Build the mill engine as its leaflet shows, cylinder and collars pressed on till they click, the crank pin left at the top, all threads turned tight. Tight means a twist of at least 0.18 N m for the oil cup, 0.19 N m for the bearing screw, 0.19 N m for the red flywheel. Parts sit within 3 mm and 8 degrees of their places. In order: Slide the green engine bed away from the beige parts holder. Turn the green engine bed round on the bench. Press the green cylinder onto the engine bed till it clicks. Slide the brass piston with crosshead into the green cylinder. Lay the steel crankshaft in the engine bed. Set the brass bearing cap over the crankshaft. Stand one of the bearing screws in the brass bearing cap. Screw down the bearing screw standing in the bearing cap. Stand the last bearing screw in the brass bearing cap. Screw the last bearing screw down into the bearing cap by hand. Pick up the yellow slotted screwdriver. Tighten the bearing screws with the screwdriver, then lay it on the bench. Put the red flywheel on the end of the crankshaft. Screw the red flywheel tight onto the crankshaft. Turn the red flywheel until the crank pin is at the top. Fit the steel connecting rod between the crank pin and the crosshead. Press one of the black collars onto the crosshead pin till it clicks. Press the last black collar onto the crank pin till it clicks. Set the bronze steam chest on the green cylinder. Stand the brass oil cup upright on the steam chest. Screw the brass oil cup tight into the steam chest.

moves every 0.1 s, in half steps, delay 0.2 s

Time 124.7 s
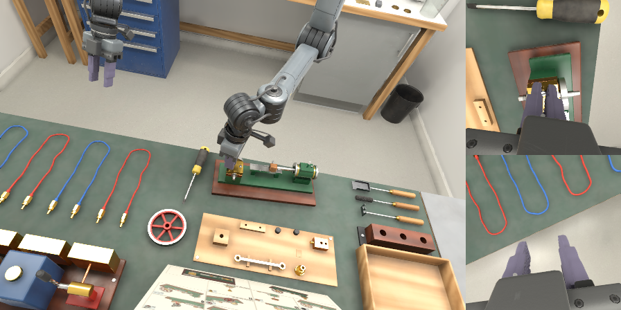C552 R421648417484591461408500539040e455602521 L520673370500600500549500587008e575608439

L498502500500614500500
L498502500500614500500
L498502500500612500500e502496467
L499502502500614500500e502498481
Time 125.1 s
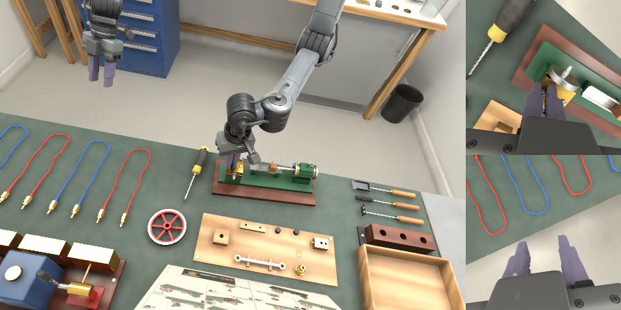C552 R421648417484591461408500539040e455602521 L520673370500600500595500530008e574608433

L499502502500614500500e501500496
L499502502500614500500e500500500
L499502502500612502500e501500494
L499502502500612502500e502498481
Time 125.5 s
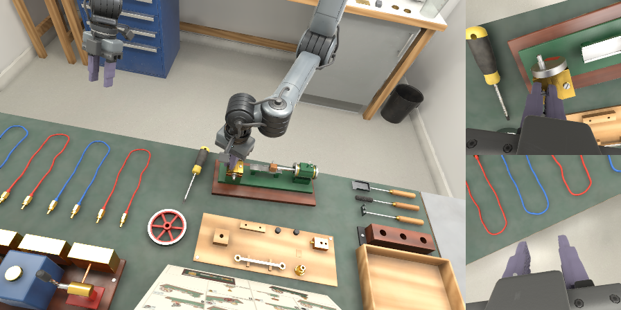C552 R421648417484591461408500539040e455602521 L520673370500600500578500438008e573608429

L499502502500606500500e503496479
L499502502500566500500
hold
hold
